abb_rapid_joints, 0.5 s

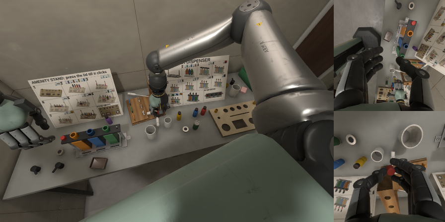R joints 102 32 -122 105 -63 3 84, 504 -172 153, 0 1 -100, 22 97 1, 15, tips 0 -14 143, 23 10 145, 0 18 147, -23 10 145. L joints 140 45 -124 124 -74 29 -22, 437 231 381, 0 0 -100, 99 -10 0, 30, tips 0 24 145, 23 -23 146, 0 -23 146, -23 -22 146. Torso joints 828. Base. Head -26 55. Camera 121 -31 743, 51 -25 -82, -43 -90 0
T_ROB_R: MoveAbsJ [101.8,31.9,-121.6,104.8,-62.6,3.2,83.8], vmax, fine, tool0;
T_ROB_R: g_MoveTo 14.5;
T_ROB_R: Set_thumb [0.0,-13.8,143.3];
T_ROB_R: Set_index [23.0,10.3,144.6];
T_ROB_R: Set_middle [0.0,18.4,147.1];
T_ROB_R: Set_ring [-23.0,9.8,144.7];
T_ROB_L: MoveAbsJ [139.6,44.6,-123.5,124.4,-74.3,29.4,-22.0], vmax, fine, tool0;
T_ROB_L: g_MoveTo 29.6;
T_ROB_L: Set_thumb [0.0,24.5,145.0];
T_ROB_L: Set_index [23.0,-22.8,146.4];
T_ROB_L: Set_middle [0.0,-22.8,146.4];
T_ROB_L: Set_ring [-23.0,-22.1,146.0];
Set_torso [827.6];
Set_base [0.0,0.0,0.0];
Set_head [-25.6,55.0];

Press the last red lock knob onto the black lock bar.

T_ROB_R: MoveAbsJ [104.3,17.2,-121.0,98.5,-61.1,11.2,56.0], vmax, fine, tool0;
T_ROB_R: g_MoveTo 0.3;
T_ROB_R: Set_thumb [0.0,-7.5,140.9];
T_ROB_R: Set_index [23.0,10.3,144.7];
T_ROB_R: Set_middle [0.0,6.6,143.1];
T_ROB_R: Set_ring [-23.0,10.4,144.8];
T_ROB_L: MoveAbsJ [139.6,44.6,-123.5,124.5,-74.3,29.4,-22.0], vmax, fine, tool0;
T_ROB_L: g_MoveTo 29.7;
T_ROB_L: Set_thumb [0.0,24.4,145.1];
T_ROB_L: Set_index [23.0,-22.9,146.3];
T_ROB_L: Set_middle [0.0,-23.2,146.3];
T_ROB_L: Set_ring [-23.0,-22.2,146.0];
Set_base [0.1,0.0,0.0];
